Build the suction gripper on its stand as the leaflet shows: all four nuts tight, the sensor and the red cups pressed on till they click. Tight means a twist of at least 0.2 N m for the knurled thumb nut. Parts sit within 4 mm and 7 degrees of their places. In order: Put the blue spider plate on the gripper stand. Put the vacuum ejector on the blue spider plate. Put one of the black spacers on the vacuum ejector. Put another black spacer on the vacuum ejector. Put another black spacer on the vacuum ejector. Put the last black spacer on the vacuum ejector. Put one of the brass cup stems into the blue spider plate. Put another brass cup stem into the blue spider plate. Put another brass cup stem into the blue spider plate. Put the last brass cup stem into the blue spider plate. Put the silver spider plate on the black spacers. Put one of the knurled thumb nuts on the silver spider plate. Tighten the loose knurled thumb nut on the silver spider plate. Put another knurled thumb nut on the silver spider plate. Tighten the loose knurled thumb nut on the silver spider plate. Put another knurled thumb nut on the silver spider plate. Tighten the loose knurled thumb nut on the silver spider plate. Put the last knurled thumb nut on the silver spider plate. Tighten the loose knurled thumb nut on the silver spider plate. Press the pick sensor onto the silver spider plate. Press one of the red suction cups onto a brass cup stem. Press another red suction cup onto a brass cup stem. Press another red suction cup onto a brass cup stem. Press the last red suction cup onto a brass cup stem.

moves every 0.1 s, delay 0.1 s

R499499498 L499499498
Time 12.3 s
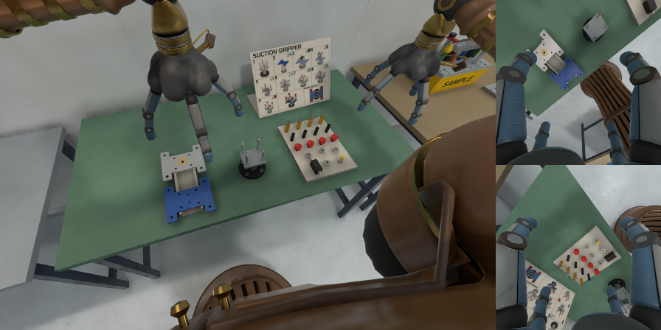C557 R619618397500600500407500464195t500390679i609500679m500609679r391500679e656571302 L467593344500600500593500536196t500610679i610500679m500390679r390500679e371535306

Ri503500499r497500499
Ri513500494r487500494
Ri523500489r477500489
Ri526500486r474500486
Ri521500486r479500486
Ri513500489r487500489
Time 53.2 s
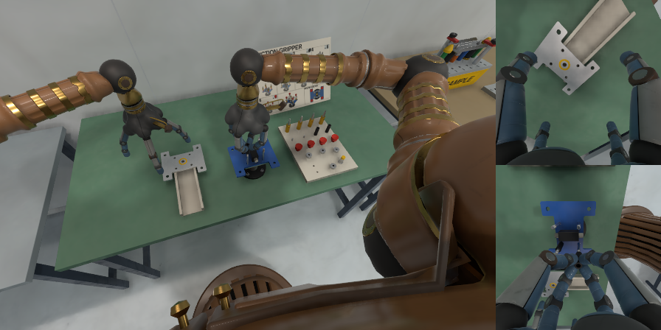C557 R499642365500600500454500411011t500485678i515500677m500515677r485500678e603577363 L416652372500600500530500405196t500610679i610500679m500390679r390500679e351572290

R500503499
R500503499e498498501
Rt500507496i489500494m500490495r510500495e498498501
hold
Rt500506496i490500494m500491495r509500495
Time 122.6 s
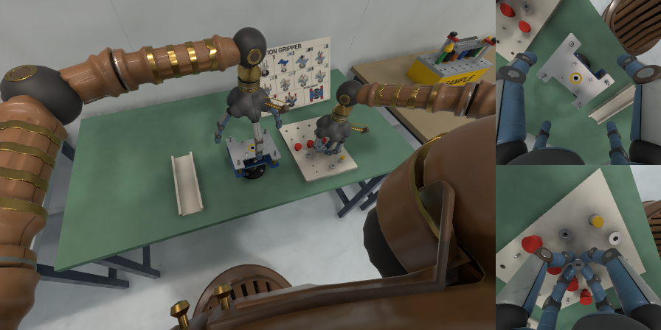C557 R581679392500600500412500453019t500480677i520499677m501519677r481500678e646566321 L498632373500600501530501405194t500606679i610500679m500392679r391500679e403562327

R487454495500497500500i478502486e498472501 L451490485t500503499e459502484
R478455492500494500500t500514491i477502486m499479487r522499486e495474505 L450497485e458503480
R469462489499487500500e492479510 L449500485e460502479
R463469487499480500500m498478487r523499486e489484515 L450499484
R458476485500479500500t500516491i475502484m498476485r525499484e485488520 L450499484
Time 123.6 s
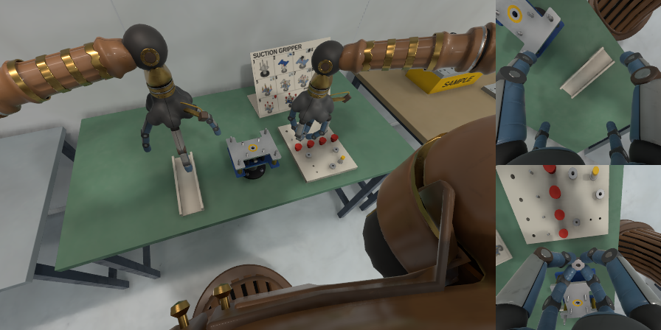C557 R548644381500600500446501416019t500480677i519499677m500519677r481500677e637545334 L445626358500600501530500405196t500610679i610500679m500390679r391500679e358562299

R455482483499480500500e472495528 L450499485
R455482483500481500500i473502482e470495528 L451500485
R454482484500481501500t500517490i474502484m499475484r526499483e468495527 L454502486
R454483484499481501500e465494527 L460506487
R454484484499480500500t500516490i475501484m499476485r525499484 L472512490
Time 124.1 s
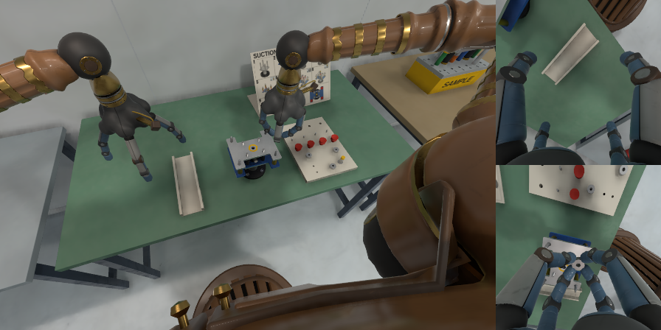C557 R523635373500600501481501402019t500480677i519499677m500519677r481500677e622541348 L419627350501600500530500405196t500610679i610500679m500390679r391500679e342563278

R455487484500480500500 L485514494
R461502486500483500500i476502485 L494509498
R470519489500487501500t500515491e468515521
R483531493500493501500e479520515
R494534497i475502484e491521509
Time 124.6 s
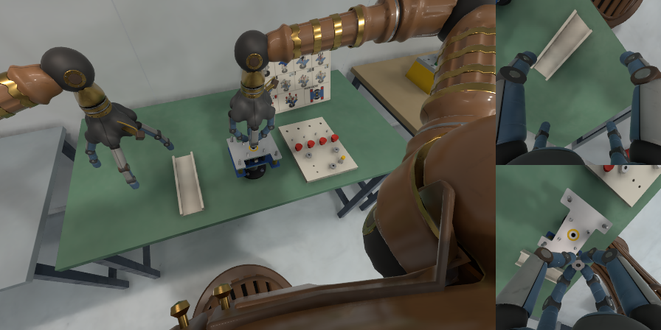C557 R501634365500600500514500401019t500480677i520500677m500519677r481500677e603542361 L411632348500600500530500405196t500610679i610500679m500390679r391500679e339566272

R499529498500500501500
R501521499
R501511499
hold
hold
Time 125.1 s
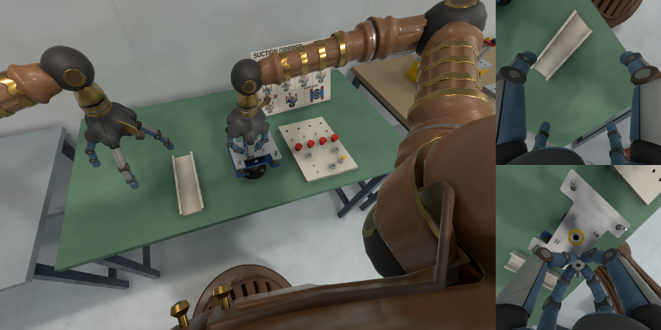C557 R499648364500600500516500401019t500480677i519500677m500519677r481500677e600551364 L410632347500600500530500405196t500610679i610500679m500390679r391500679e339565271

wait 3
L501500499
hold
L501499499
hold
hold
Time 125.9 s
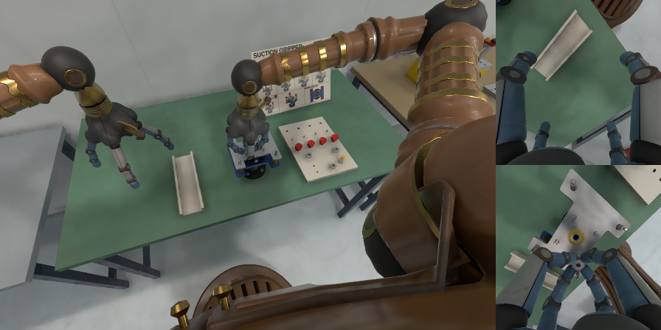C557 R499648364500600500516500401019t500480677i519500677m500519677r481500677e600551364 L411632348500600500530500405196t500610679i610500679m500390679r391500679e339565272

R501500501
R500501502
Rt500516490i475502485m498476485r525498484
R500500499
hold
hold
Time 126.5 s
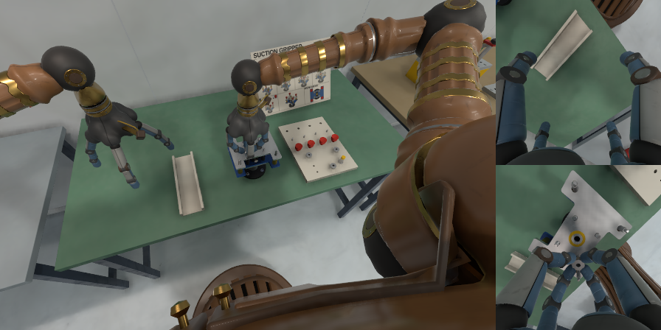C557 R499648365500600500516500401019t500480677i519500677m500519677r481500677e600551364 L411632348500600500530500405196t500610679i610500679m500390679r391500679e339565272

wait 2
R501500499
R501501499
R500503499t501517490i475501484r526499483
R500504499
R500504499
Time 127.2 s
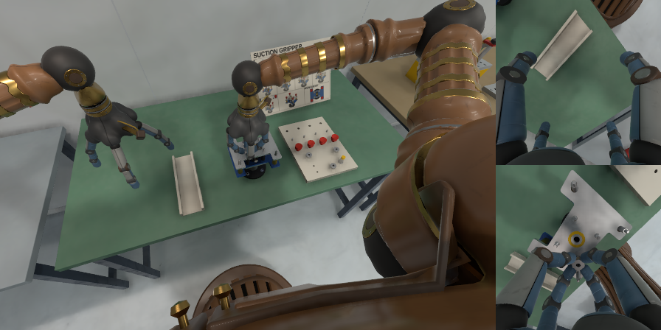C557 R499649365500600500516500401019t500480677i519500677m500519677r481500677e600552364 L411632348500600500530500405196t500610679i610500679m500390679r391500679e339565272

R500503499
R500503499
R501504499
R501503499
R500501499
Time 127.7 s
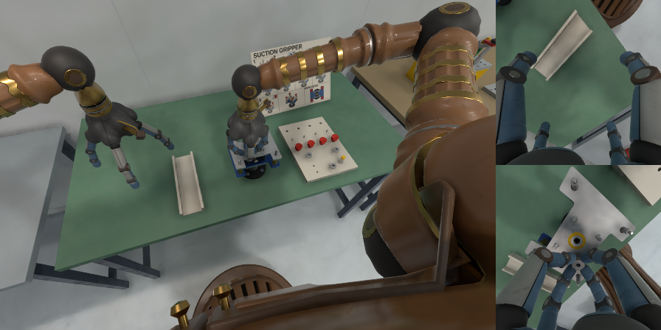C557 R499652365500600500516500401019t500480677i519500677m500519677r481500677e600553365 L411632348500600500530500405196t500610679i610500679m500390679r391500679e339565272

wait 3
Rt500508495i487501493m500487493r514499492
Rt500499500i499500500m500499500r501500500
Ri501500500m500501500r499500500
Rt500499500i501500500m500501500r499500500
R501500499t500499499i501500499m500501499r499500499
hold
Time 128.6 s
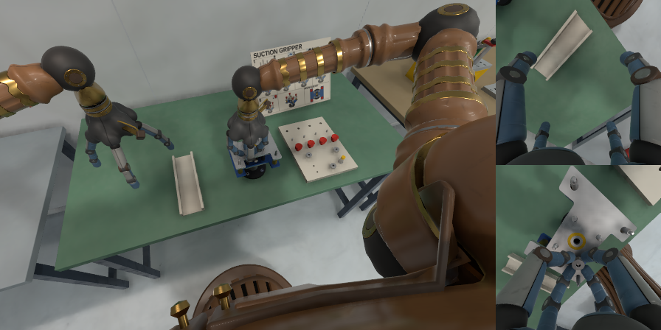C557 R499652365500600500516500401024t500478677i522500678m500521678r478500678e600554365 L411632348500600500530500405196t500610679i610500679m500390679r391500679e339565272

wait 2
R500498499t500501501
R500494499r500499500
R500491499t500500502i499500502m500498502r503500501
R500489499t500502502e498492500
R500491499500489500500t500503501i498500501m500497501e499491500
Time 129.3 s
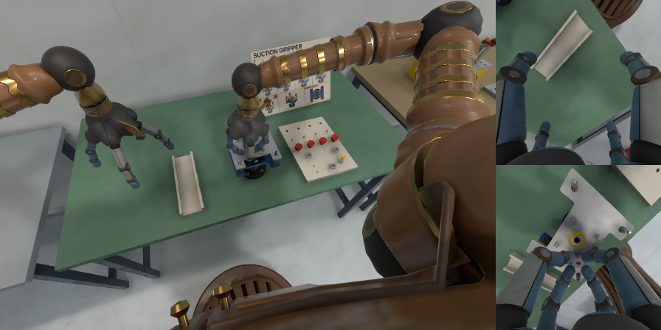C557 R499649365500600500516500401024t500478678i522500678m500521679r478500678e600553364 L411632348500600500530500405196t500610679i610500679m500390679r391500679e339565272

R500495499500470500500t500504498i493500497m500493497r506500497e497498501
R501498499500458500500t500514492i479500488m500478488r521500488e497501501
R501499499500454500500t500502499i497500498m500496498r503500498
R500500499501454500500t500505498i493501497m500493496r507500497e497501501
R500500499501454500500t500509495i487501492m500486491r513501492
